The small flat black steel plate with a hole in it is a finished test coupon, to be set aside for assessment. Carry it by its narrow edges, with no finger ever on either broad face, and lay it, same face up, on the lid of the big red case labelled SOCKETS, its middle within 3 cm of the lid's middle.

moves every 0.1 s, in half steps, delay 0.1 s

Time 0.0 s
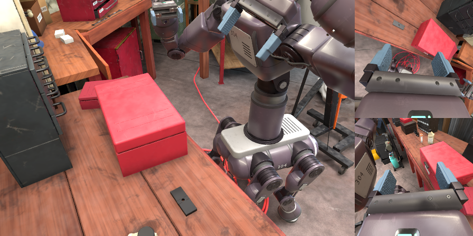C537 R487577508518514403402499482094e490643597 L529556381439577481437468570094e614571350

hold
L499502498
L495508497500498500500
L487518491501494497500
L479530488503490497500e491506497
L474542483505486496500e486510496
L468552478505484496500e491508497
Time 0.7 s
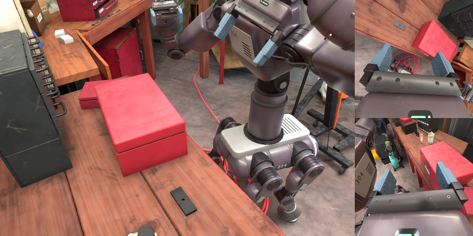C537 R487577508518514403402499482094e490643597 L525560379442579479433468567094e613572350

L466560477505482494500e491504497
L468566478502480493500e490506495
L470570478503482495500e486512496
L473572479503482495500e488514495
L478566482503484495500e491508497
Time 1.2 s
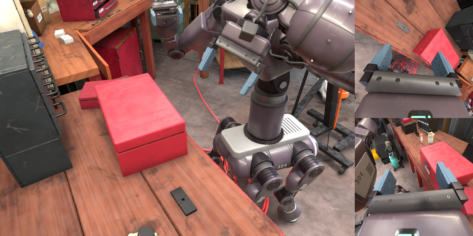C537 R487577508518514403402499482094e490643597 L517577373450582473421469554094e610574349

L483558486501486496500e491508497
L486548490501490497500e495508497
L492538494499492498500e493506498
L494524495499496498500
hold
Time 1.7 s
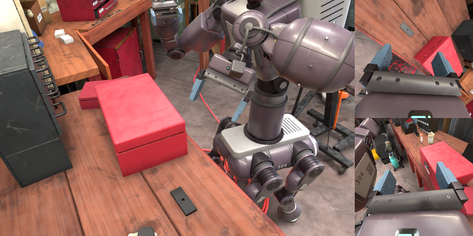C537 R487577508518514403402499482094e490644597 L513590370455584469415472545094e608575348

hold
hold
L501512496
L501528491
L500550481
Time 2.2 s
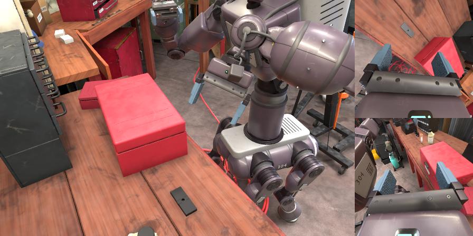C537 R487577508518514403402499482094e490644597 L513592369456584469415472545094e609577348

L497566476500498500495
L491578471503488497500
L485578473504478492491
L483564478505470490500
L485552484505466490491
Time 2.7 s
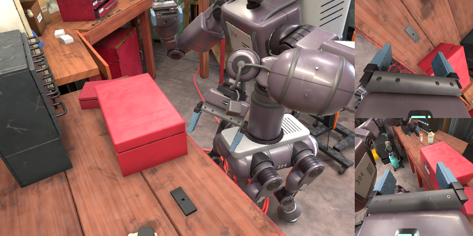C537 R487577508518514403402499482094e490643597 L511610363462586466410474535085e608575348

L485544486507466489500
L483542486507466489496
L481540487507464489500
L480538489505464488496e406368542
L478538490505464488500
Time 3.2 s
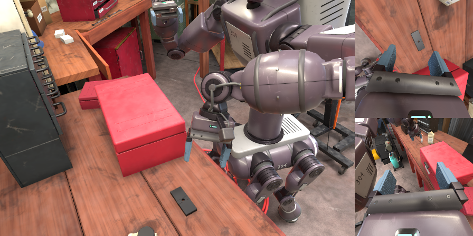C537 R487577508518514403402499482094e490643597 L506621359482591463402482504072e590548353

L476538491507466489496
L475540493507466489500
L475538493507466489495
L474536496505466490500
L474538496505466490500e426510519
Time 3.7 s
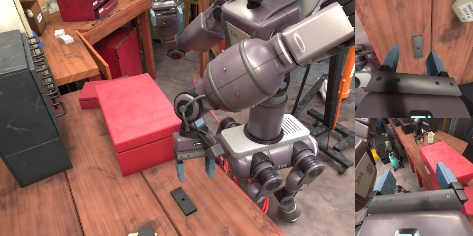C537 R487577508518514403402499482094e490643597 L500631357503594465404492472063e565536364

Re500500500 L474542496505468490500e436528509
L476546497506474492500e447536504
L483538499503484497500e465530500
L492528500502492499500e479524498
L496516499e491516497
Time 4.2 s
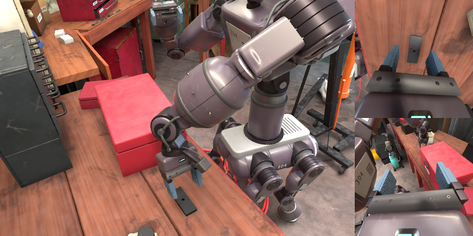C537 R487577508518514403402499482094e490643597 L494641357516594471413500451063e553543365

L497508499
L500502500
hold
hold
hold
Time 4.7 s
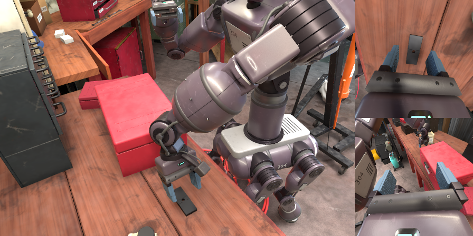C537 R487576508518514403402499482094e490643597 L494643356516594471413500451063e552544365

R498502501 L500504500499500498500
R496516499499500498500e499500523 L500518500e487510500
R493534498501500497500e493502546 L500538500501500497500e482524495
R489552497501500496500e494478590 L500548500501500497500e485536486
R482558495502500493500e494482581 L497536499e496534480
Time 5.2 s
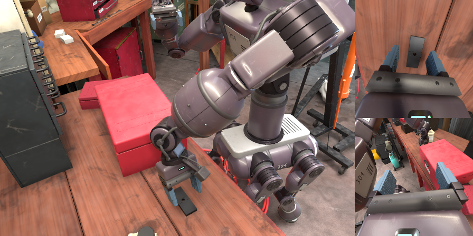C537 R485583508518514403402501482094e490643607 L494650356518594472413502451063e549548364

R487546498502500493500e497500543 L502512499499500503500e506518486
L500494500
R500502500 L500490500499500503500
R500500500
L502504499
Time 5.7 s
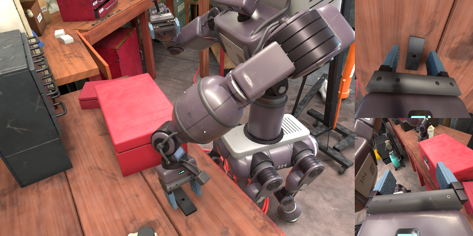C537 R484589507519514403402504482094e489642612 L494650356516594471413499451063e551550362

hold
L498502501499500498500
L500500500495500497500
L498502501492500494500e487504504
L498502501487502491500
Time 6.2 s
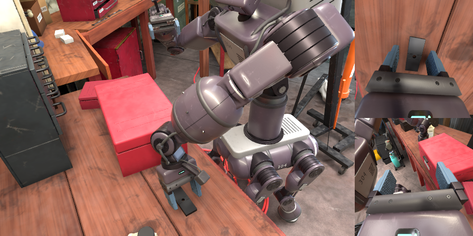C537 R483589507519514403402505482094e489643612 L494651356518593468413500451063e549550362

L498504501487502493500e483506505
L496508501e487514500
L497512503499500498460e496518493
L498510501500500500460e500512494
L498506501500500500460e502512493
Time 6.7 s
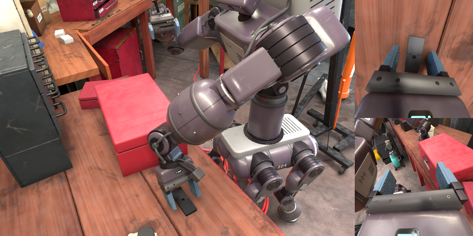C537 R483589507519515403402505482094e489643612 L493653357521590463413500451063e546553362

hold
L502502499500500500460
L502500499500500500460
L502500499500500500490
L500500500500500500490
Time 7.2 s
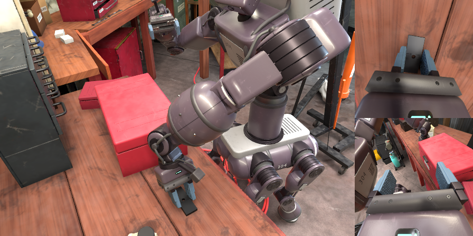C537 R483589507519514403402505482094e489643612 L493653357521590463413500451034e547554362

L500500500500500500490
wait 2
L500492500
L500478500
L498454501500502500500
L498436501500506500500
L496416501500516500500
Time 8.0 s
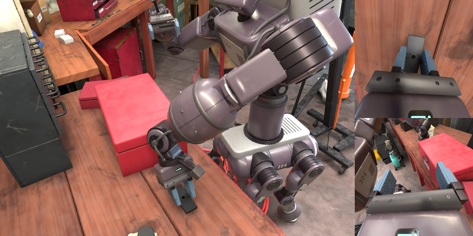C537 R483589507519514403402505482094e489643612 L493647357520591463412500452034e551551361

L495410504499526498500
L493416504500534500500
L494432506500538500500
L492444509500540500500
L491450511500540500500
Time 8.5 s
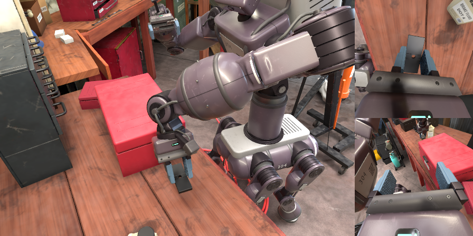C537 R483589507519514403402505482094e489643612 L492627358510591459403500477025e564548358

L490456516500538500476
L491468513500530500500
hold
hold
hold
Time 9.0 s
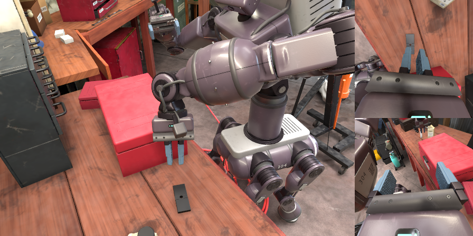C537 R483589507519514403402505482094e489643612 L490619360499591458400500502001e568548357

L502514499500498500540
L504530499500494500540
L505558496500488500540
L505580496500484500540
L507590496500482500540
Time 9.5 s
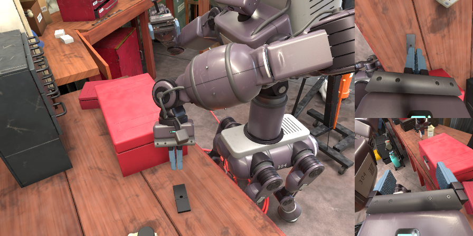C537 R483589507519515403402505482094e489643612 L491627360502591458400500496018e563548358

L508586498500484500538
L506566498500488500500
L502540499500492500500
L500518500
L500508500
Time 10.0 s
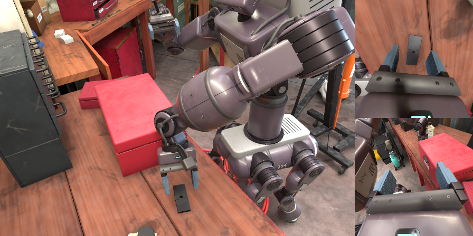C537 R483589507519515403402505482094e489643612 L492644359507590458401500484064e554550360

hold
hold
hold
L499510498501500502500
L499522496
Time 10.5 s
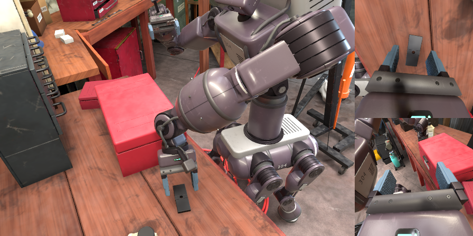C537 R483589507519514403402505482094e489643612 L492645359506591458401500485064e554550360

L499534496
L499536498
L499528498
L499516498498500501460
L500508500500498500460
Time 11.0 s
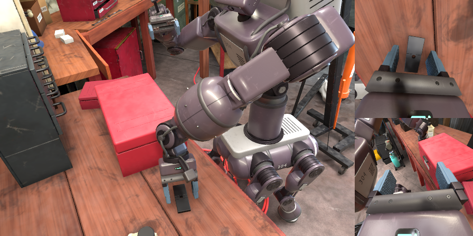C537 R483589507519515403402505482094e489643612 L491652358506590458401499484064e549552361

L500506500500498500460
L500502500500500500460
L500502500500502500460
L500502500500500500490
L500502500500500500490
L500502500500500500490
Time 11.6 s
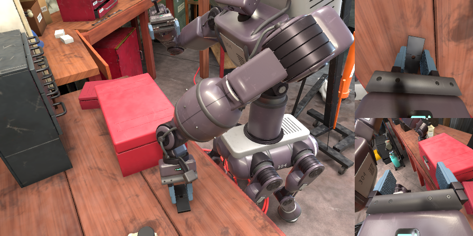C537 R483589507519514403402505482094e489643612 L491653359506590458401499484034e549552361

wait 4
L500492500
L500480500
L500456500
L500434500500502500500e543488489
L496414501500512500500e557488487
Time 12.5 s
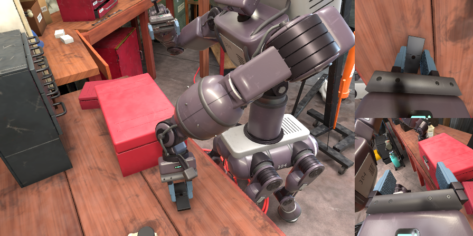C537 R483589507519514403402505482094e489643612 L491647358506590458401499484034e554550360

L495404504500522500500e562490485
L494410508500532500500e559496486
L492422509500536500500e552502486
L491436511498538501500e540508488
L488444514498538501500
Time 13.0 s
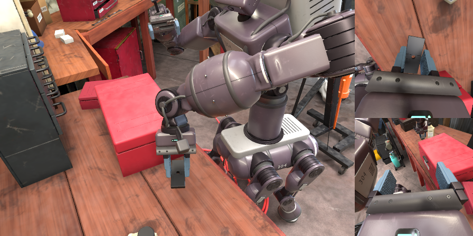C537 R483589507519514403402504482094e489643612 L490625360496591458400499508034e569550356

L488448521500538500500
L487450525500538500500
L483456533500540500500
L480462538500540500500
L478468543500538500500
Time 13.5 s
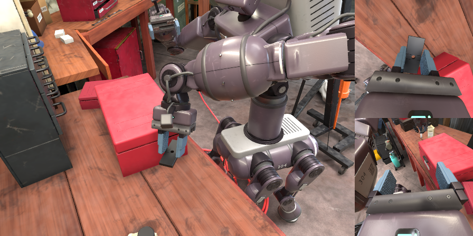C537 R483589507519514403402505482094e489643612 L486613366481590461409500542034e573550355

L479472546500538500500
L476476549500538500500
L476482549500538500500
L476486551500538500500
L476488551500538500500
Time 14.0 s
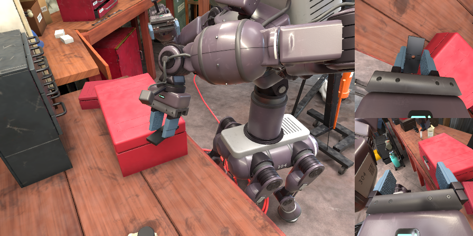C537 R483589507519514403402505482094e489643612 L480607378470590469429500570034e570546358

L477490553500538500500
L477492553502540499500
L477494553502540499500
L476496551501538502500
L477498553501538502500
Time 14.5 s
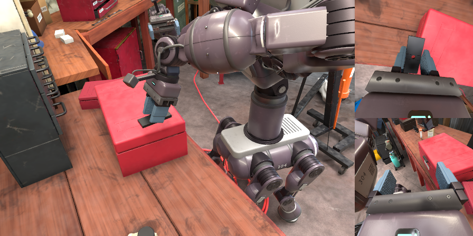C537 R483589507519515403402505482094e489643612 L474605392462591482458500591034e565542362

L477498553500538500500
L477498553500538500500
L477500553500538500500
L479500553500538500500
L479500553502538499500
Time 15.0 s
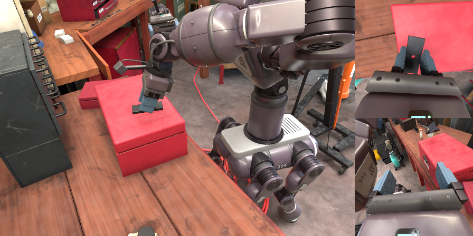C537 R483589507519515403402505482094e489643612 L468605406458590496491500600034e557539366

L479502555503538501500
L477504555501540502500
L474508565500540500500e453508517
L471512574500536500500e440520516
L467516577500528500500e436526516
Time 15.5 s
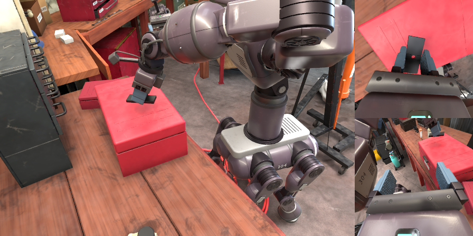C537 R483589507519515403402505482094e489643612 L461607421459591511526500597034e546540370

Re500502500 L471518570500520500500e440528516
L480518550e455524512
L487516527e473518506
L495508510503500501500
L499502504
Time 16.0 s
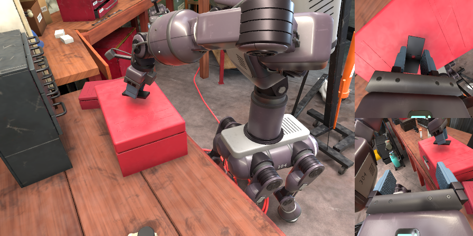C537 R483589507519515403402505482094e489643612 L455612434461591515537500593034e536545373

hold
hold
hold
hold
hold
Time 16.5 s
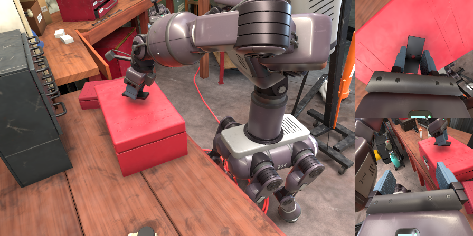C537 R483589507519514403402505482094e489643612 L455612435460590516537500593034e536545373

L500498500
L500500500
L496508499
L494518500e489518497
L494522500e489522493
L496520499e489524493
